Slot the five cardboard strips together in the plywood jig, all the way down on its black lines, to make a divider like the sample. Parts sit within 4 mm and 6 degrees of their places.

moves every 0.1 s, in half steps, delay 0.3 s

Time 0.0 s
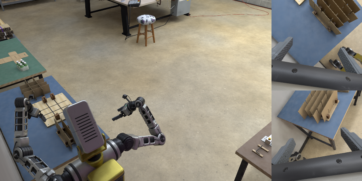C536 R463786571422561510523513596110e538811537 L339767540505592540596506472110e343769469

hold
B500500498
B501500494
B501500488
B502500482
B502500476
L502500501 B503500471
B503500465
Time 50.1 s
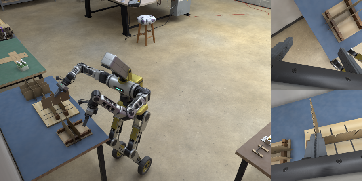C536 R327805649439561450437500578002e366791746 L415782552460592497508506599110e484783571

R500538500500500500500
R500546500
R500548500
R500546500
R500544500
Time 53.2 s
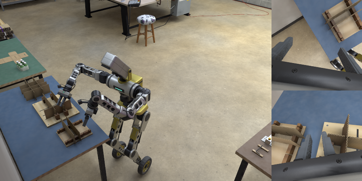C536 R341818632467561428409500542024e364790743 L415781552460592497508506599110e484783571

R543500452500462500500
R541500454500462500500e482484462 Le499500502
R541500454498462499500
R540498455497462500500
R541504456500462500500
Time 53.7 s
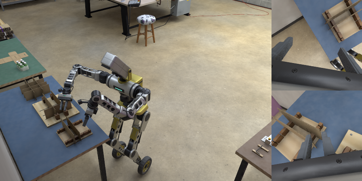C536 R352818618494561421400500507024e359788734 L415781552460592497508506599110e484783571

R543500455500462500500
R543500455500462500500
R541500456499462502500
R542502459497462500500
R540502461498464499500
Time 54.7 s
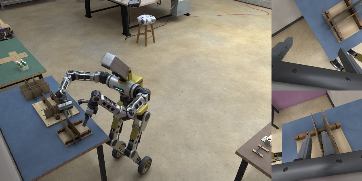C536 R374818594547559435419500441024e352788702 L415782552460592497508506599110e484783571

R501500498
hold
hold
R499518502
R499538502
R498552499e499516502
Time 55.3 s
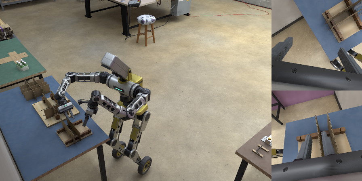C536 R376818592551559438423500437024e352788699 L415781552460592497508506599110e484783571

R498556499499502502500e500516500
R500548500e500514500
R499536502500500500500
R500518500
hold
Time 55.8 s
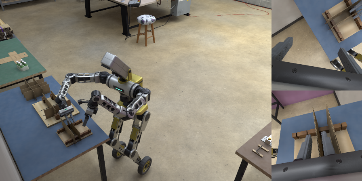C536 R375830592550560437422500437024e352792699 L415782552460592497508506599110e484783571

hold
R500498500500500500476
hold
hold
hold
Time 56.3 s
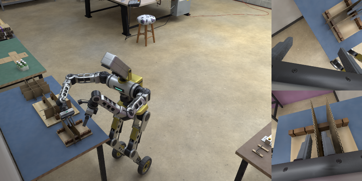C536 R375833593551559437422500437024e352793699 L415782552460592497508506599110e484783571

hold
hold
R500478500
R500450500
R500424500
R499408502
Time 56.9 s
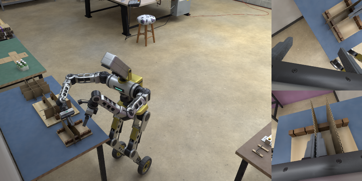C536 R375832593551559437422500437002e352793699 L415782552460592497508506599110e484783571

R495400506500504500500
R488398514500510500500
R475414526500518500500e503462537
R462436539500528500500
R456464547501534498500
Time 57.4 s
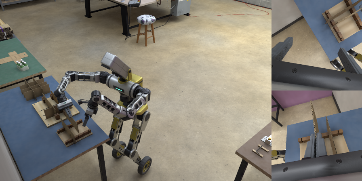C536 R374806594548559435420500440002e353784701 L415782552460592497508506599110e484783571

R453486550501536498500
R452496551500536500500
R452500551500536500500
R452502551500536500500
R454502552500536500500
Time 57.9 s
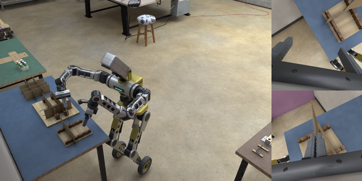C536 R362797607526559424405500468002e355781719 L415782552460592497508506599110e484783571

R452500554500536500500
R451500553500536500500
R451500553500536500500
R452500554500536500500
R452500554500536500500
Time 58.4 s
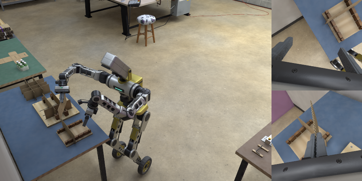C536 R349797622498559419400500503002e360786735 L415781552460592497508506599110e484783571

R451500556501538498500
R451500556501538498500
R453500557502536501500
R453500557502536501500
R453500557500536500500
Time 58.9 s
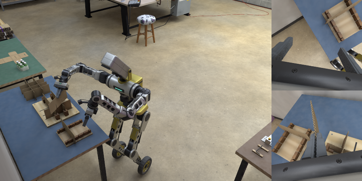C536 R336797638470559425408501538002e365790745 L415782552460592497508506599110e484783571

R453502557500536500500
R454502558500536500500e511516515 Le501500498
R458510554500534500500
R463520547500530500500
R477532530500518500500
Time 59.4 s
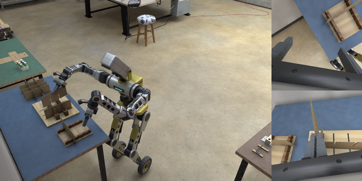C536 R323797654446559440426500567002e370794751 L415781552460592497508506599110e484783571

R491534511500508500500
R499522502
hold
hold
hold
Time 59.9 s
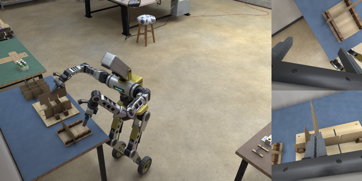C536 R318804661437559449437500578002e373796754 L415782552460592497508506599110e484783571

R500506500
R501514498503500500500
R501526498
R498538499
R499546502
R502548501
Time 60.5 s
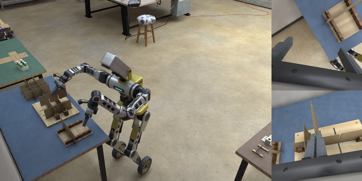C536 R318807661437560450437500578002e373796754 L415782552460592497508506599110e484783571

R501548498
R501546498
R500546500e505506504
R500546500e505506507
R500542500e503504503
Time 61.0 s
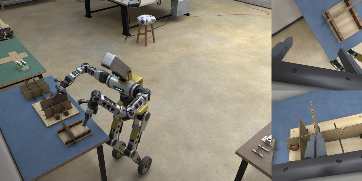C536 R318820661437560450437500578002e375797756 L415782552460592497508506599110e484783571

R500538500
R499526502
R500516500
hold
hold
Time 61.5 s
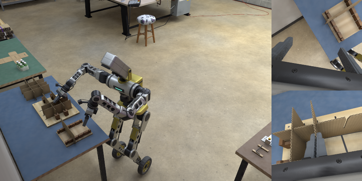C536 R318831661437560450437500578002e376797757 L415781552460592497508506599110e484783571

hold
R502504501500500500522
hold
hold
hold
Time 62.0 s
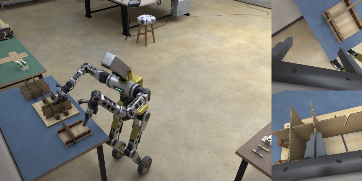C536 R318832661437559450437499578010e376798757 L415782552460592497508506599110e484783571

R498486499
R498464499
R505442491500494500500
R514428477500486500500
R524440462500478500500
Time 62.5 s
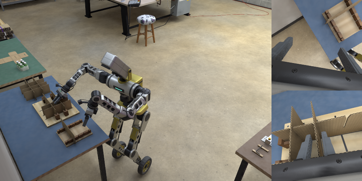C536 R318828661437559450437499578024e376797757 L415782552460592497508506599110e484783571

R532472446500470500500
R538494435500464500500
R541500432500462500500
R542502434497462500500
R543502437497462500500
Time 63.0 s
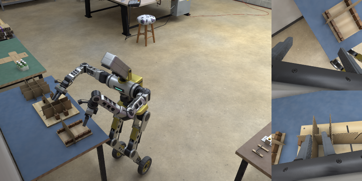C536 R325817649451560437421499561024e371795752 L415781552460592497508506599110e484783571

R543502437500462500500
R541502435500464500500
R543500437500464500500
R543500439500462500500
R543502439500462500500
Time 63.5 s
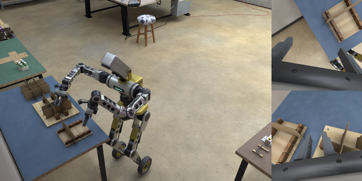C536 R336817630476559423404500529024e364791743 L415781552460592497508506599110e484783571

R541502438498462499500e478480445
R543502439498462499500
R543498439499462502500
R544502441500462500500
R541502441500462500500
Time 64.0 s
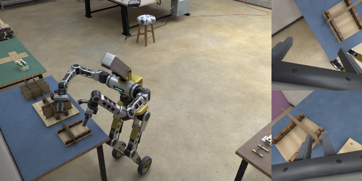C536 R347817613506559419400500493024e357786728 L415782552460592497508506599110e484783571

R542502444499462502500
R543500442499464502500
R542500444500464500500
R538502448500466500500
R530502457498472499500
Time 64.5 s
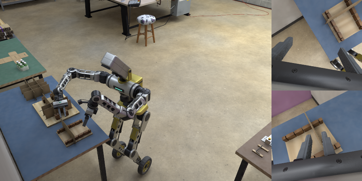C536 R359818596534559427409500458024e353785708 L415781552460592497508506599110e484783571

R521500468498480499500
R514500480500488500500e506494468
R506500492
hold
hold
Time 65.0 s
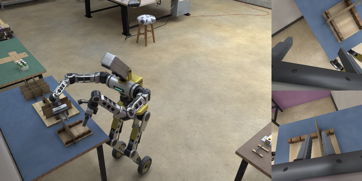C536 R367818586551558437422500437024e353787691 L415782552460592497508506599110e484783571

hold
R500518500
R500538500
R499554502
R499556502
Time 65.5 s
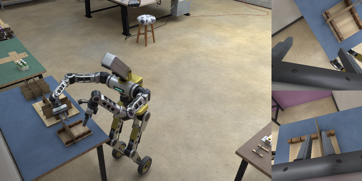C536 R367819585551558437422500437024e353787691 L415781552460592497508506599110e484783571

R500548500
R498534499
R500518500
hold
hold
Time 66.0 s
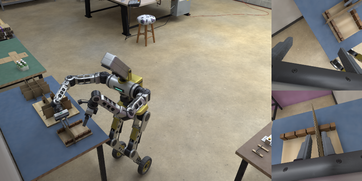C536 R367833586551558437422500437024e353793691 L415782552460592497508506599110e484783571

R500500500502500501476
hold
hold
hold
hold
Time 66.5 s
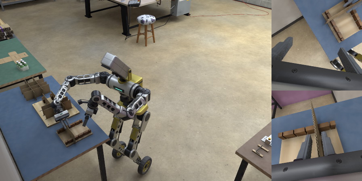C536 R367833586551559437422500437002e353793691 L415782552460592497508506599110e484783571

hold
R500476500
R500448500
R500422500
R499408502
R494400508500504500500e501456511
R487400518500508500500e502450523
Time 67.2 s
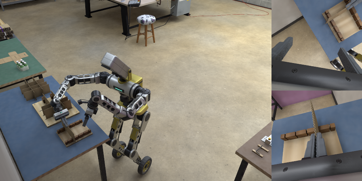C536 R367826586551559437422500437002e353789691 L415782552460592497508506599110e484783571

R475414536498518499500e499462548
R461438553500528500500
R452464564500534500500
R449486567500536500500
R448496569500536500500
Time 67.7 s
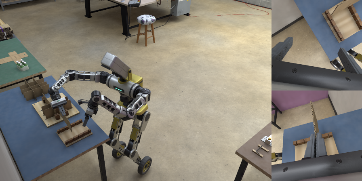C536 R362800592544559432416500446002e353778701 L415782552460592497508506599110e484783571

R448500569500536500500
R450502570500536500500
R450500570500536500500
R448500571500536500500
R448500571501536498500
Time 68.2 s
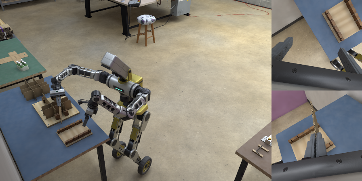C536 R348797611517558421402500478002e356781725 L415782552460592497508506599110e484783571

R448500571501536498500
R448500571500536500500
R447500573502536501500
R447500573502536501500
R449502574500538500500
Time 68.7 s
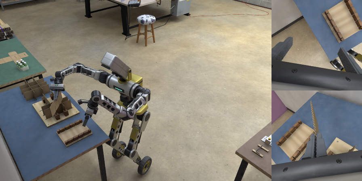C536 R334797631489558420401500514002e363789742 L415782552460592497508506599110e484783571

R449502574500538500500e526526532
R449500574501536498500e520526522
R450500576501536498500
R450500576500536500500
R450504576500536500500
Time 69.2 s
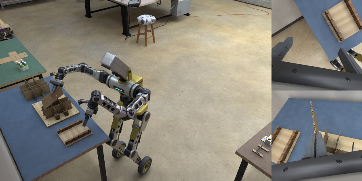C536 R320797652461559429412500547002e370796751 L415782552460592497508506599110e484783571

R454510571500534500500
R460520563502530501500
R475530539502518501500e515514513
R491534514500508500500e509514505
R499522502
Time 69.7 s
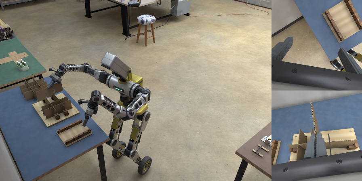C536 R307799673440559445433500574002e376799757 L415782552460592497508506599110e484783571

hold
hold
R501508498
R501518498501500498500
R501530498
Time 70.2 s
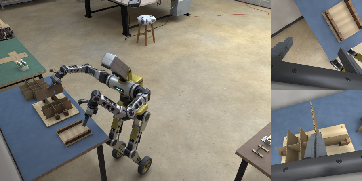C536 R305804677437559449437500578002e378801758 L415781552460592497508506599110e484783571

R501538498
R500544500
R500548500
R500548500
R500544500
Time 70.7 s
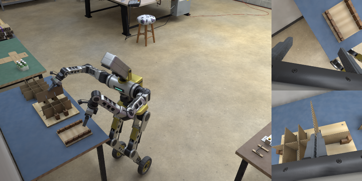C536 R305811676437559450437500578002e380802760 L415782552460592497508506599110e484783571

R500546500e507510504
R500546500
R500542500
R503538500500498500500
R500526500
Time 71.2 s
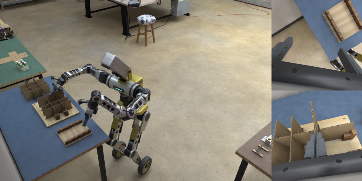C536 R305825676437559449437500578002e382804761 L415781552460592497508506599110e484783571

R500516500
R500508500
hold
hold
R500508500501500498522
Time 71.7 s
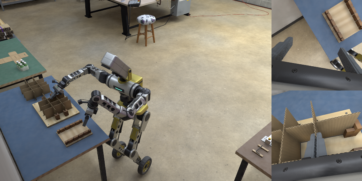C536 R305831676437559449437500578002e383804762 L416781552460592497508506599110e484783571

hold
hold
hold
R498492499
R498474499
R500448503
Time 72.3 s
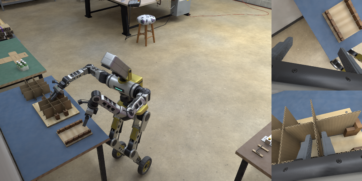C536 R305832676438560449437500578024e383803762 L415782552460592497508506599110e484783571

R502430507e497502497
R502422517500500500540e500506500
R502420533500500500540e506506505
R503428552500500500540e514510509
R505440566500500500540e521516512
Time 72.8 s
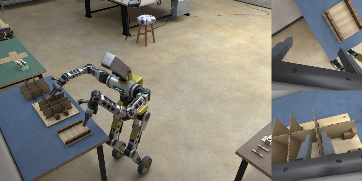C536 R305820677438560449437500578024e382804761 L415782552460592497508506599110e484783571

R506450570500500500540e521518509
R506456565500500500515e518512510
R504466555
R504476539
R501484521
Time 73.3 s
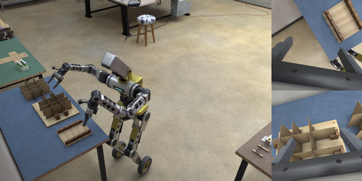C536 R307802693438559449437500577110e387807764 L415781552460592497508506599110e484783571

R499494507
hold
R500500500
hold
hold
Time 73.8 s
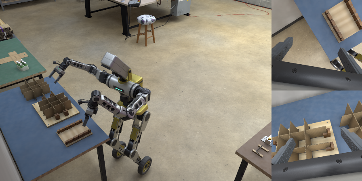C536 R308797701438559449437500577110e388807764 L415781552460592497508506599110e484783571

hold
hold
hold
hold
hold
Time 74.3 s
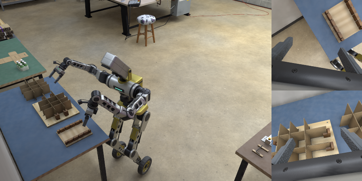C536 R308797701438559449437500577110e388807764 L415781552460592497508506599110e484783571

hold
hold
hold
hold
hold
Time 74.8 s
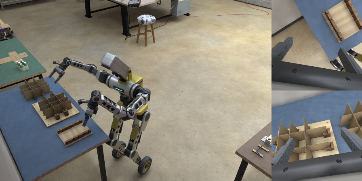C536 R308797701438559449437500577110e388807764 L415781552460592497508506599110e484783571

done
